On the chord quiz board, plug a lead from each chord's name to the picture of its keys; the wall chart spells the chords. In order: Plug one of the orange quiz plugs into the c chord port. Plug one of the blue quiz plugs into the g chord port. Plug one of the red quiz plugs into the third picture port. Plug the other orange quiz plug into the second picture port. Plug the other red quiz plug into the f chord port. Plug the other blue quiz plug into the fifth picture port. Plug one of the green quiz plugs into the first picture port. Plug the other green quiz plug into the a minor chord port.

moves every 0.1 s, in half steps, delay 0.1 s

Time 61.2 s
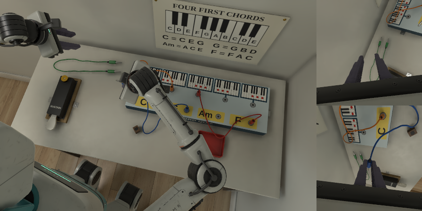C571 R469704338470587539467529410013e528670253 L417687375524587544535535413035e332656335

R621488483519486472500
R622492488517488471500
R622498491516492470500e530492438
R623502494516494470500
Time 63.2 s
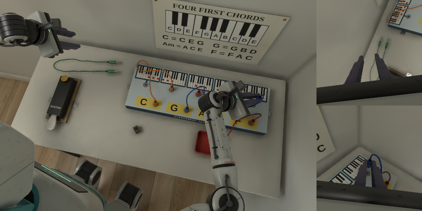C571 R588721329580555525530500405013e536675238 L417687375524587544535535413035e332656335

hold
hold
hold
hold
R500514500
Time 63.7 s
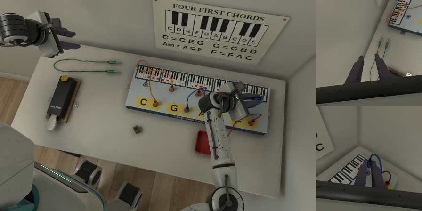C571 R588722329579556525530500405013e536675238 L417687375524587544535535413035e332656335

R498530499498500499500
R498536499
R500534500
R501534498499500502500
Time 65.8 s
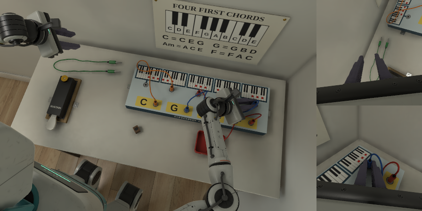C571 R588734329580555524529500404013e535680240 L417687375524587544535535413035e332656335

hold
hold
hold
hold
hold
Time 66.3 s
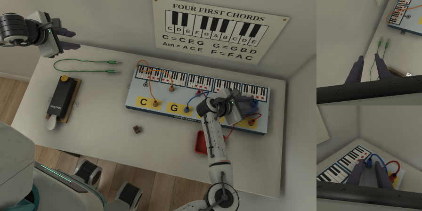C571 R588735329579556524529499404036e535680240 L417687375524587544535535413035e332656335

hold
hold
R471478490499502502500 L507504505487480484500
R437454479495504504500 L514506507472460466500
R421438473494504505500 L518510510465454462500
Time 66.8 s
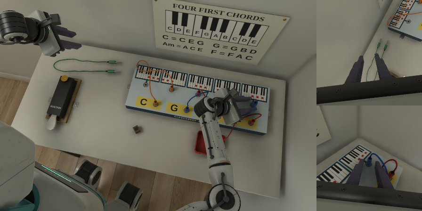C571 R581730327579558522528499404036e536678238 L419687376528588539551520417035e332657336

R417434470494504508500 L520514509464454464500
R415434471506508519500 L522514507463454465500
R419436474520512531500 L522516507462454467500
R428446475530514542500 L522518510461454469500
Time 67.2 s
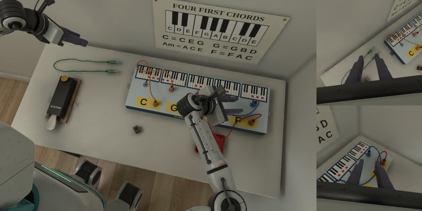C571 R560714320569569524522512403036e538672234 L424691378542587524580476445035e332662336

R434456477534518550500e514482459 L522520510461454471500
R433460474534520552500e509484455 L522520510460454473500e502514501
R428460470532522553500 L521522512458454474500e497514501
R423464464528522555500e510494449 L518524512456454475500
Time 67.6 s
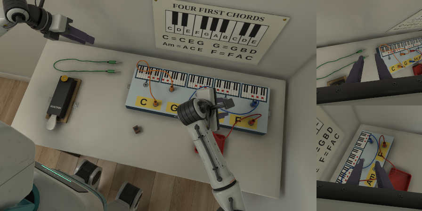C571 R547706315546582534501538407036e541668224 L428695380552584515585450482035e332666337

R419468459527522557500 L518528512455456477500
R419470452521524558500 L518532512456456480500
R420468448517526557500 L518530512455454481500
R427480450510524553500 L517534511452454482500
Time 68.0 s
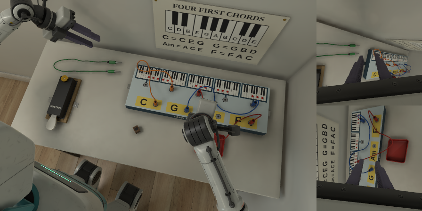C571 R529699305517589543466546418036e542668211 L432702383562578506573440531035e333672337

R438490460505520547500 L515536513451456483500
R463494477502512528500 L514538512452458485500
R488498492500504510500 L512540511451458486500e499520497
L512542511449456487500
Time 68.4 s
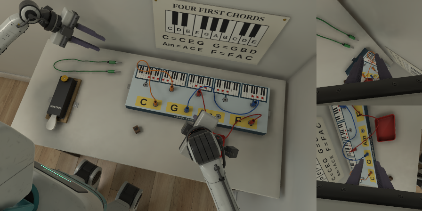C571 R521697299502589545449539423036e542669205 L435710386570571499549453574035e334677337

L512542508449458487500
L508544503449460490500
L505548503450462492500
L503566502458468498500
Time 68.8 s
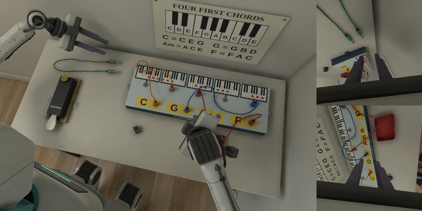C571 R521697299502590544449539423036e542669205 L437722387577564495515489598035e334683336

L503576499469476503500
L500550500483486503500
L500516500
hold
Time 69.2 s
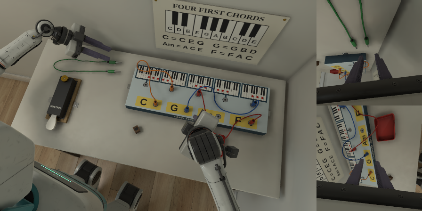C571 R521697299502590544449539423036e542669205 L438731387576564495506500600035e335687335

L500500500
L500506500
L498534499
L498564499
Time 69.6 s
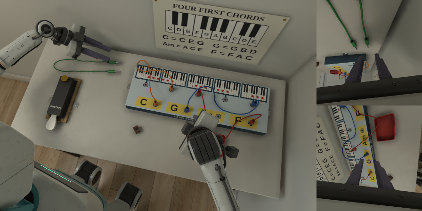C571 R521697299502590544449539423036e542669205 L437734387576565495507500600035e335688335

L498564499
L500548500
L500528500
L500516500
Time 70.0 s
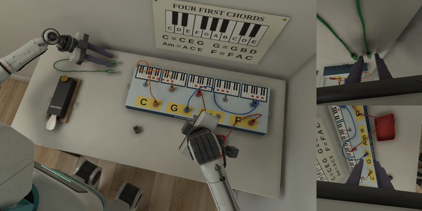C571 R521697299502590544449539423036e542669205 L437745387576564495507500600035e337693334

hold
L500502500
L500500500500500500464
hold
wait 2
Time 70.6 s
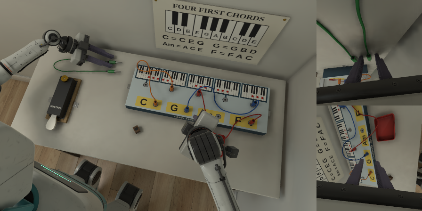C571 R521697299502590544449539423036e542669205 L437746387576564495506500600035e337693334

hold
hold
hold
hold
L511490466497510498500
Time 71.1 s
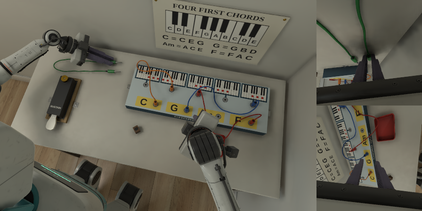C571 R521697299502590544449539423036e542669205 L437746387576564495507500600013e337693334

L524478429492522497500
L534468407491528496500
L542460396490530493500
L542452393491532492500
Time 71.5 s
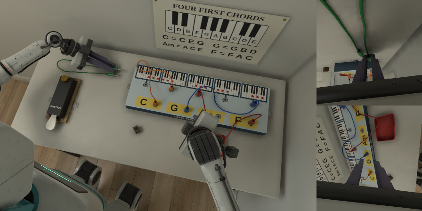C571 R521697299502590544449539423036e542669205 L443741371576562479523505597013e337693334

L538444395492532490500
L530434402497530491500
L526426409505530489500
L520422421523534491500
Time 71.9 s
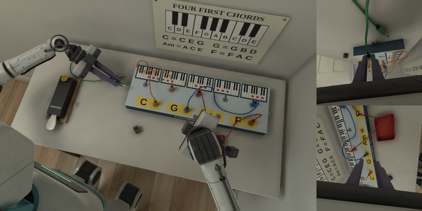C571 R521697299502590544449539423036e542669205 L451727348573556460545505589013e339691335

L513422439540538491500
L510428461551538493500
L509438480557536495500
L506446495558534496500
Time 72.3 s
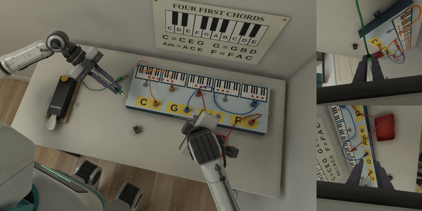C571 R521697299502590544449539423036e542669205 L454711336564565460568476569013e342681338

L504454505559532499500
L505464513559530499500
L507472522560528500500
L509482526560528500500
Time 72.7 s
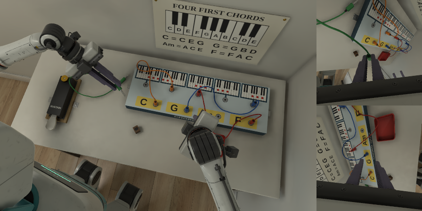C571 R521697299502590544449539423036e542669205 L455702338557579479580450533013e347671340

L512490528561528503500
L517500528562526506500
L521506529562526506500
L528514526559528509500
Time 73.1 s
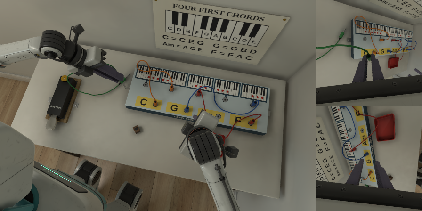C571 R521697299502590544449539423036e542669205 L459700345553584510584449484013e352666340

L535520524559528513500
L540524523559528516500
L543530522558530518500
L550542522556530521500e559492494
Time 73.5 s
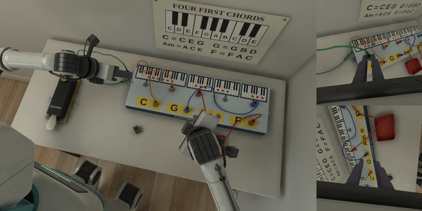C571 R521697299502590544449539423036e542669205 L467705349549581533582471451013e363663340

L554554520550528522500e563500492
L541568514529518517500e552514492
Re500500500 L523574509508506510500
L511548505
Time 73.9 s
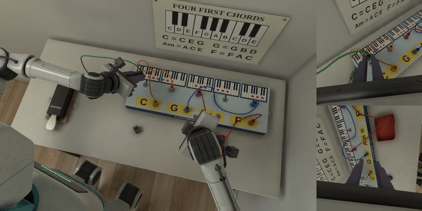C571 R521697299502590544449539423036e542669205 L476719353544576548574500433013e374665338

hold
hold
hold
hold
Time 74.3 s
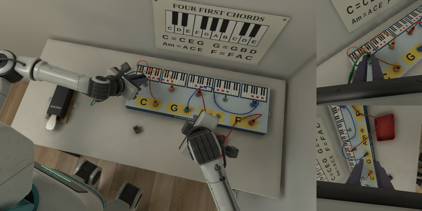C571 R521697299502590544449539423036e542668205 L477722354544576548574500433013e375666338

hold
hold
hold
hold
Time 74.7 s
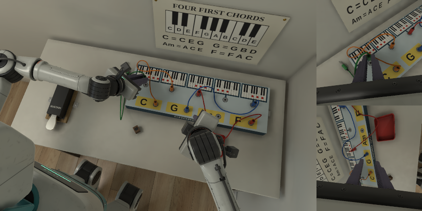C571 R521697299502590544449539423036e542668205 L477722353544576548574500433013e375666338

hold
L500500500500502500500
hold
hold
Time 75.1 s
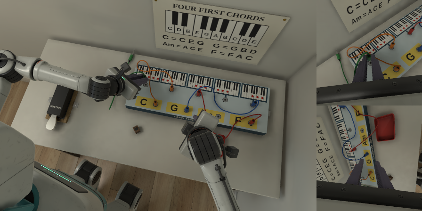C571 R521697299502590544449539423036e542668205 L477722354544576548573500432013e375666338

hold
L498516499499500502500
L496532499
L497534501497500501500
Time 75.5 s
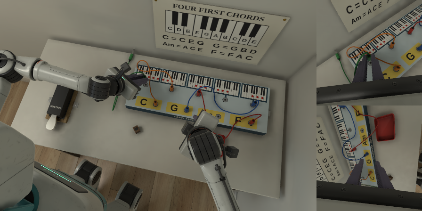C571 R521697299502590544449539423036e542668205 L477725353543577547573500432013e375668338

L500532500
L500534500
L500536500499500502500
L498546499497500505500
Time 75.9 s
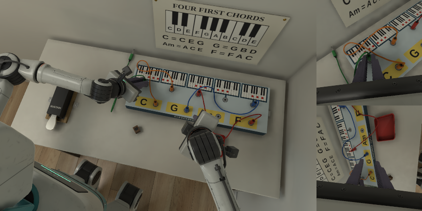C571 R521697299502590545449539423036e542668205 L477732354544577547573500432013e375671338

L498548499494500505500
L498558499
L498562499
R501502503 L497544498
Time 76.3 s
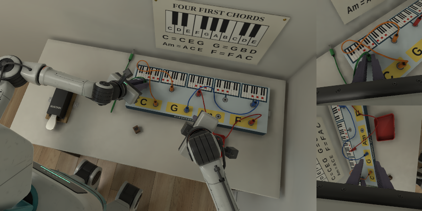C571 R521697299502589545449539423036e542668205 L477735354544577547573500432013e375674338

L497542498
L498528499494500505500
L498512499497500505500
L498502499498500503500
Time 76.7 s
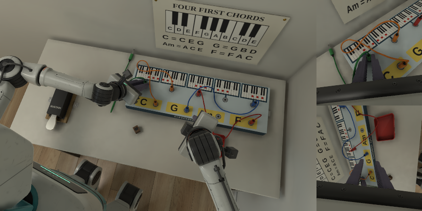C571 R521697299502590545449539423036e542669205 L477735354544576547573499432013e375674338

L498496499
L498500499
L498504499
L498506499
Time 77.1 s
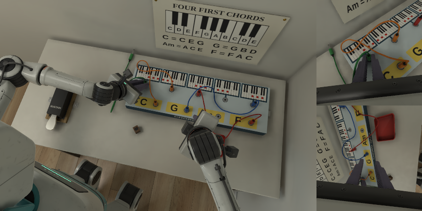C571 R521697299502590544449539423036e542669205 L477735354544577547573499432013e375674338

hold
hold
L498506499499500502523
hold
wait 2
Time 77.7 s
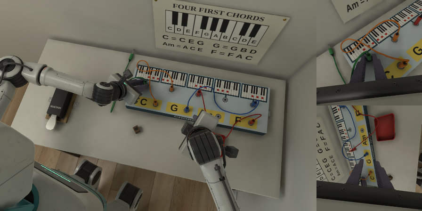C571 R521697299502590544449539423036e542669205 L477736353544577546573499432036e375674338

hold
hold
hold
hold
R476500535500512510500 L482468480
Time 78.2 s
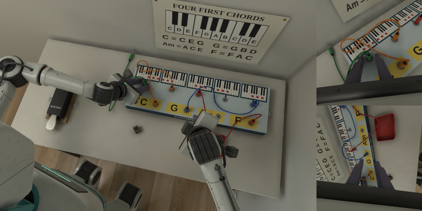C571 R520697300501590545448539424036e542668205 L476735353543577546573500432036e375674338

R453502569500522517500 L465434459
R439502589501528520500 L454420447
R436504597503530521500 L452418436499502502500e476448503
R435504599505528521500 L454420425498516506500e470440501
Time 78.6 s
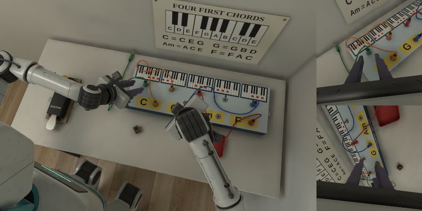C571 R509698318497589545430530436036e540669226 L468719342544577546573499431036e369665340

R432506599506528519500 L456426419497532512500
R434508600508526517500e466500588 L458436409495546518500
R434508600509526516500 L459444400494558520500
R435510599510528517500 L461454394493562522500
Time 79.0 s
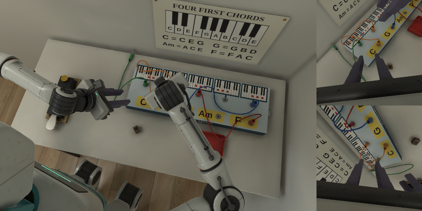C571 R494699340495587550414522453036e532670246 L459705322548583528546504411036e361655339

R435512599510530517500 L464462389493562522500
R437516600510530517500 L467472385491564520500
R437518600512532515500 L468480384490564522500
R437524600512536515500 L471486390491564523500
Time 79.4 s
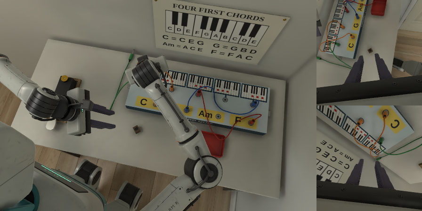C571 R477703365498582557403511480036e519672264 L450697294539592499494501400036e363651338

R438528598514538515500e422510565 L473490397493562522500
R440536595515544513500e412512561 L475494405493552517500
R443546592515548510500e397516558 L479498418494540513500
R449564582517550504500e387524552 L487500452495522507500
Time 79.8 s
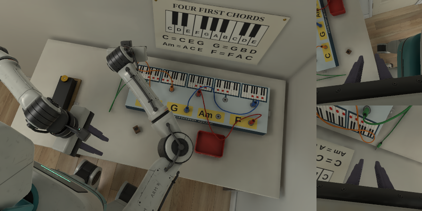C571 R465711383509577563401504510036e498674278 L446696276525595484461495408036e374649336

R459578567517546500500e390528537
R474592542512528501500
R489592519505508503500
R501560506
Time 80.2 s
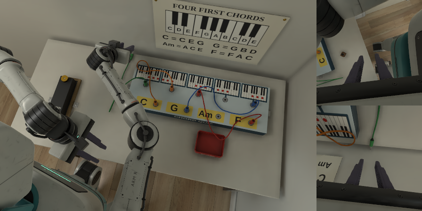C571 R459729393522573565405501532036e480682284 L445696275524595483458494409036e375649336

hold
hold
hold
R503534499496500502500
